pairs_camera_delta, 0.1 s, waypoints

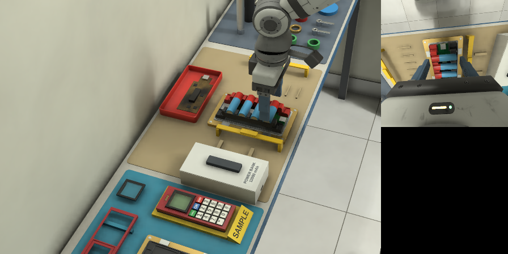R 172 -52 1232, 7 72 69, -40 66 -64, 72. Camera 896, -7 -71 -70

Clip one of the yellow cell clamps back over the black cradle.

position x=-13 y=+6 z=-12 rotation rx=+0.0 ry=-0.3 rz=-0.7 grip=-37
